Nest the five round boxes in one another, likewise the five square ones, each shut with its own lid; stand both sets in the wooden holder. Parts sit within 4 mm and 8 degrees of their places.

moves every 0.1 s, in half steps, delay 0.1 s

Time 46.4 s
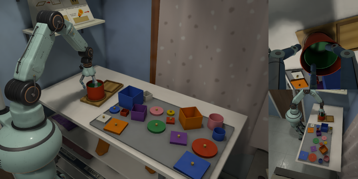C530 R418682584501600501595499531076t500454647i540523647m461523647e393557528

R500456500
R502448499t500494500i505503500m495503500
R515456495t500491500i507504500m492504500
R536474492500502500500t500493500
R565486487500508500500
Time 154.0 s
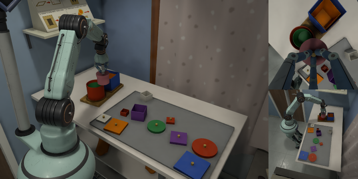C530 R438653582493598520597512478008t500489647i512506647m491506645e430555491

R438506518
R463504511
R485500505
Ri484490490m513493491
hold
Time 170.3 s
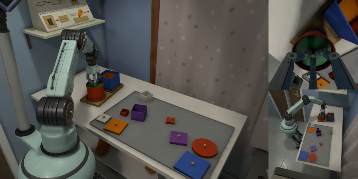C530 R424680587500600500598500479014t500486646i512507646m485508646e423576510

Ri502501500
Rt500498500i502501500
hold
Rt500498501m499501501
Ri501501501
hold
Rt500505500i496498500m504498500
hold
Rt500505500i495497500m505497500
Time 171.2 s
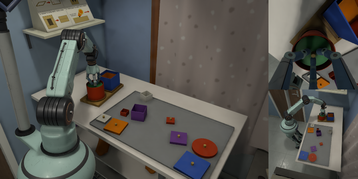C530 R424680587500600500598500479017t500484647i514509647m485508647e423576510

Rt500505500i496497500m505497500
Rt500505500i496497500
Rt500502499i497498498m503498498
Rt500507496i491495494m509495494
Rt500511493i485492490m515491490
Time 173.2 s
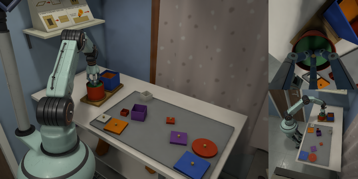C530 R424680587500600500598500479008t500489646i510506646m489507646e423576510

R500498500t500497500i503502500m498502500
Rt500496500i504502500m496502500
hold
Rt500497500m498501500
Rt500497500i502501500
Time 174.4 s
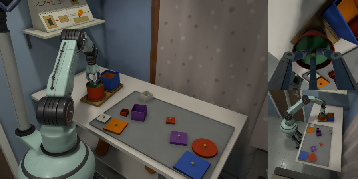C530 R424678587500600500598500479021t500482646i516509646m484509646e423575510

R525466486
R548474471
R572482455
R586488444t500503499i496498498m504498498
R594492441t500502500i498499500m502499500
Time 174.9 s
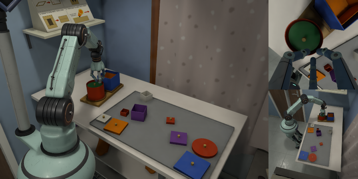C530 R437671579500600500598501479021t500482646i516509646m484509646e428567504

R592496442t500504499i495497498m505498498
R592500437t500508496i490494495m510495495
R592502437t500501500i499499500m502499500
R590504438t500503499i496498498m504497498
R590508438t500497502i504502502m496502502
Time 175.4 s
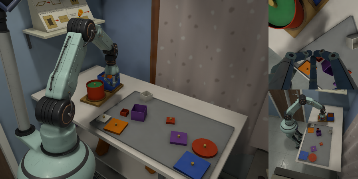C530 R462670562499600501598501479006t500488644i509505644m491505644e439559493

R591508435t500496502i505503503m495503503
R590510434
R589512434
R589514436
R589516434
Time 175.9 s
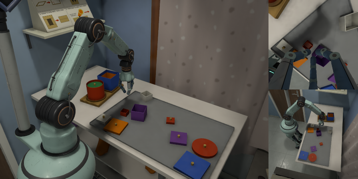C530 R484673546499600501598501479016t500484646i514508646m486508646e450557485

R586518433
R586518433
R586518433
R586520433497500499500
R585522432
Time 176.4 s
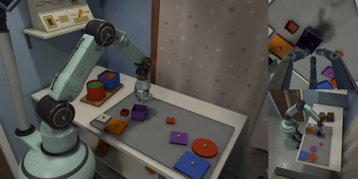C530 R511678526499600501598501479016t500484647i514508647m486508647e462559479

R582522431
R583520432
R584522430
R584522430
R584522430
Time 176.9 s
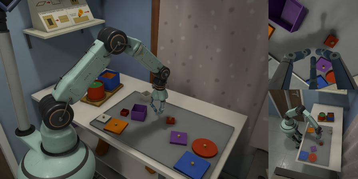C530 R534684507499600500598501479016t500484647i514508647m486508647e475565472

R584522430
R582522431
R582522429
R582520429
R583518428
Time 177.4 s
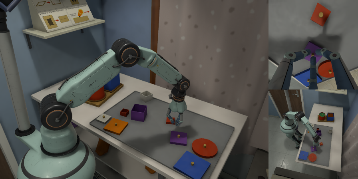C530 R556690488499600500598501479016t500484647i514508647m486508647e489576463

R584518430
R584518430
R582518431
R581516431
R571514438
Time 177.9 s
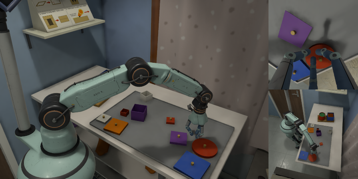C530 R579695468499600501598501479017t500484647i514508647m486508647e502593453

R552510456
R532506474
R516504488
hold
hold
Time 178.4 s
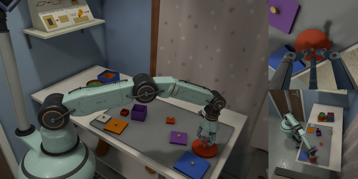C530 R589697459499600501598501479017t500484647i514508647m486508647e508608447

hold
hold
R498508501
R496520502501500502500
R495526503
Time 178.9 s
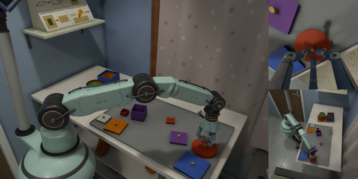C530 R589698460500600501598501479017t500484647i514508647m486508647e507608447

R496528500
R497524499
R500518500
R501510502
hold
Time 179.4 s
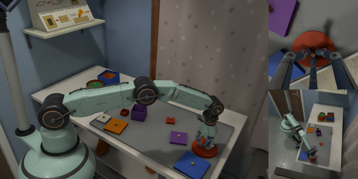C530 R589704460499600501598501479016t500484647i514508646m486508646e508612447

R500502500
hold
Rt500505500i496498500m504498500
hold
Rt500505500i496498500m504498500
Rt500501499i499499499m501499499
Rt500505497i493496496m507496496
Rt500510494i487492492m513492492
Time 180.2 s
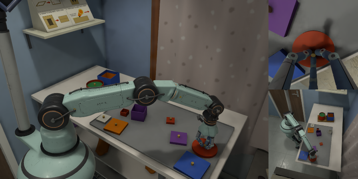C530 R589704460499600501598501479011t500487647i512507647m488507647e508612447

Rt500513493i484490490m516491490
hold
Rt500512494i485491491
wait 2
R500488500
R495474503
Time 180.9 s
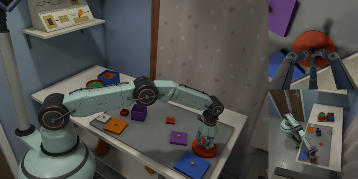C530 R588704460499600501598501479008t500488646i510506646m490506646e508612447

R476462515
R453458533
R436454548
R424454555
R419456558
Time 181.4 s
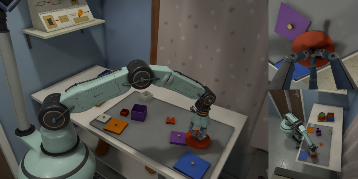C530 R578693468499600501598501479008t500488646i510506646m490506646e503594451

R418460560
R417464563
R417468563
R419472562
R419474562
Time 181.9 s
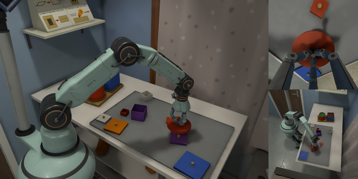C530 R557684483499600501598501479008t500488646i510506646m490506646e489573459

R417474563
R418476565
R418480565
R416482566
R418482565
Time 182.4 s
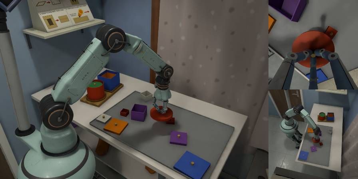C530 R532677502499600500598501479008t500488646i510506646m490506646e474561467

R418484565
R416486566
R417486568
R417488568
R416490566
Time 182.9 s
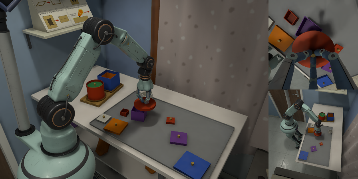C530 R511673519499600500598501479008t500488646i510506646m490506646e461555473

R416490566503500501500
R416492566
R416494566
R417494568
R417494568
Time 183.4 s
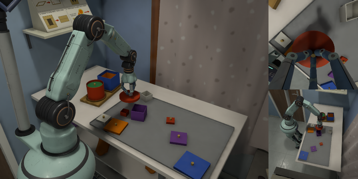C530 R486670539499600501598501479008t500488646i510506646m490506646e450553480

R415494568
R416496566
R418498565
R414498567
R414498567
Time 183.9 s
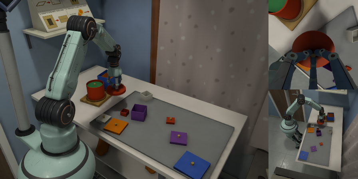C530 R465669556499600500598501479008t500488646i510506646m490506646e441556489

R414498567
R414498567
R416500566
R415500564
R420500560
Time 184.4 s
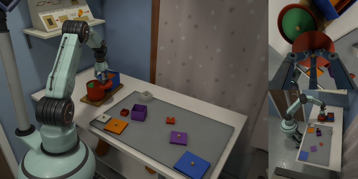C530 R439669576499600500598501479008t500488646i510506646m490506646e431563499

R426500554
R446500541
R467500524
R485498511
R495500504501500502500
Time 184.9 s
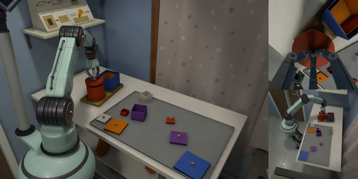C530 R424669587499600500598501479008t500488646i510506646m490506646e423570506

hold
R502500499
R502500499
R504508498
R505516497
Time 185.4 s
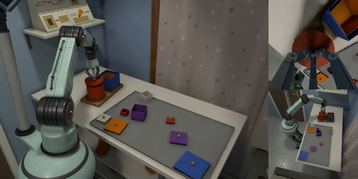C530 R424669587498600501598502479008t500488646i510506646m490506646e423571507

R504520498
R502520499
R502518499
R502518499
R500520500
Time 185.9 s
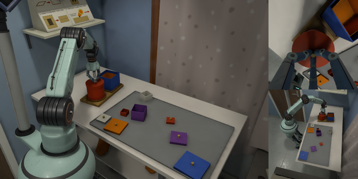C530 R425674587498600501598502479008t500488646i510506646m490506646e423572508

R500522500
R500522500i485491490m514491491
R500520500
R500520500
hold
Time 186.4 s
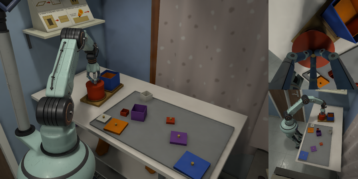C530 R425676587498600501598502479008t500488645i510506645m490506645e424574509

hold
R500508500
R500500500
R499498498499498498500
hold
R499500498
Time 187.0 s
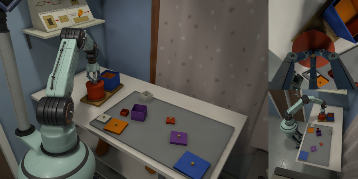C530 R425676586499600500598501480008t500488646i510506645m490506645e423573508

R499500498t500509496i489493494m511493494
Rt500503499i496498498m504498498
Rt500499500i501500500m499500500
Rt500497500i502501500m497501500
Rt500496500i503502500m497502500
hold
Ri502501500
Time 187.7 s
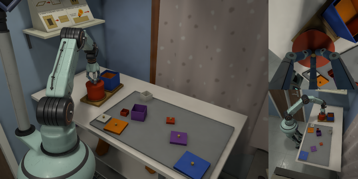C530 R424676586499600501598501480012t500486646i513507646m488507646e423573508

Rt500498500
hold
Rm499500500
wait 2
R500486500t500501500
R502472499
R509466496t500499500m499501500
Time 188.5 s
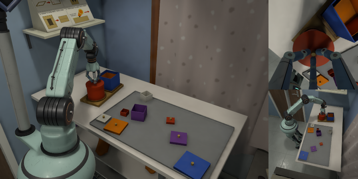C530 R424674586499600501598501480017t500483646i515508646m486508646e423573508

R524466489t500498501i501501501m498501501
R553474475i502501501
R579484465i501500500
R596490460503500501500t500504499i495497498m505497498
R601494455t500501500i499500500m501500500
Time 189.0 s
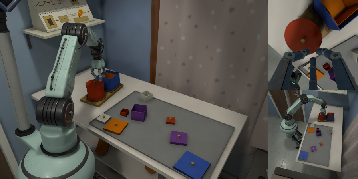C530 R438667580499600501598502480020t500482647i516509646m484509646e428566503

R602498454503500501500t500505498i494497498m506497498
R601504455503500501500t500499500i501501500m499501500
R601506455504498500500t500499501i501501501m499501501
R601510453505498502500
R601514451505500502500
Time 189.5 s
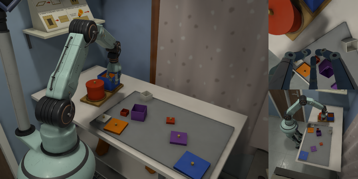C530 R466668568497600505598504481016t500483646i513508646m487508646e441561494

R600518453505500502500
R597520452504498500500
R596524451504498500500
R594526452507498501500
R595530449507498501500
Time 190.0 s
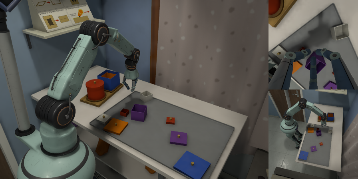C530 R493673555495599511598507482017t500483647i514508647m486509647e454562488

R593534448505500502500
R591536449505500502500
R588536448505498502500
R589538445505498502500
R588538443504500500500
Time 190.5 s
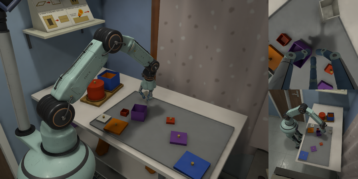C530 R518683540492598517598511484017t500483647i514508647m486509647e469568483

R586540442504500500500
R583538441504500500500
R584538439504500500500
R580534440
R571528445
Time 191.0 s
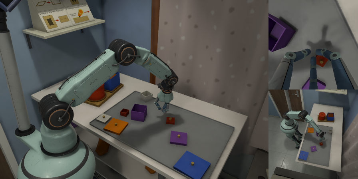C530 R539692526491597521598512485017t500483647i514508647m486509647e485579476

R552520460500500500500
R535512475
R517504490
hold
hold
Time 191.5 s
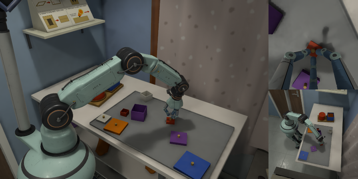C530 R552697516491597521598513485017t500483647i514508647m486509647e492588471

R498500501
hold
hold
R498510501
R497520504
R497524504
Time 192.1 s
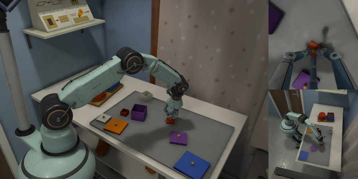C530 R552698516491597521598512485017t500483647i514508647m486509647e492588471

R499526503
R498524501
R500518500502500499500
R500510500
hold
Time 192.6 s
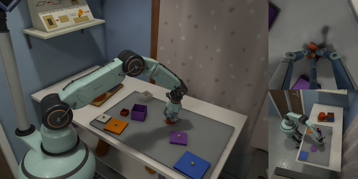C530 R551703517491597522598512485016t500483647i514508647m487508646e494591472

Rm498501502
Rm497501502
Rt500503500i498499500m496502502
Rt500506500i496497500m497502502
Ri496497500m497502501
Rt500506500i496497500
Rt500504497i496497497m502498499
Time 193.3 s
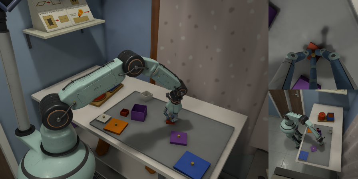C530 R551704517492597522598512485011t500487647i512507647m488507645e494591472

Rt500508495i490494493m509494496
Rt500512492i484491489m515491492
Rt500513493
hold
Rm512493493
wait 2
R500492500
R498478501
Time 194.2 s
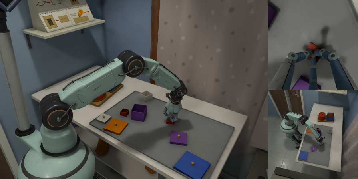C530 R551704517491597522598512485008t500489646i511506646m489506644e494592472

R478462504t500509495i488494493m510494495
R451450509500502500500t500508496i489495494m508495496
R427446514500506500500
R412446515500510500500
R404450516498510501500i489494494m510494495
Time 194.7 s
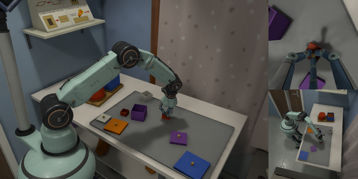C530 R542694519492597522598512483008t500489646i510507646m489507645e486579472

R404456516499512503500t500510496i487493493m511493494
R400460518501514502500t500508496i489494494m510494495
R398464519501514502500
R396470518499514503500t500510495i487493493m512493494
R396478518498514501500t500508496i489494494m510495495
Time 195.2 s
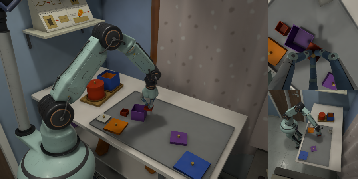C530 R515682524495597523595512471008t500489646i510507646m489507645e468559472

R395490520500512500500
R396502522501512502500
R408526521501510502500
R431552517501508502500
R456554510
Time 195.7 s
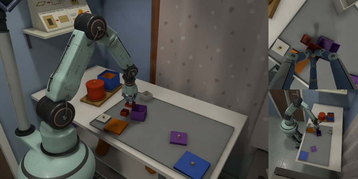C530 R487681529498597523591512459008t500489646i510507646m489507645e453551474

R478542506
R492524502
hold
hold
hold
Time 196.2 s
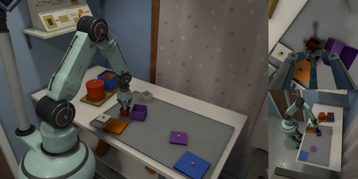C530 R480691530498597523590512458008t500489646i510507646m489507645e454555480

hold
R499502512497500499500
R497504521495500498500
R493510528490498498500
R495514527486498498500
